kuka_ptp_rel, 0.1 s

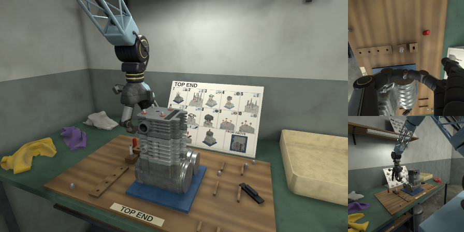R joints 8 30 12 104 -9 46 11, 714 16 150, 2 0 -100, 100 -5 2, 8, tips 0 -18 158, 30 97 175, 0 14 160, -30 108 170. Torso joints 455. Base. Camera 204 -407 442, 82 45 -35, 48 -88 -1

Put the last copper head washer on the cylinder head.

PTP_REL {A1 0.83, A2 -2.58, A3 -0.42, A4 0.66, A5 0.56, A6 1.50, A7 -0.08}
GRIP(0.0)
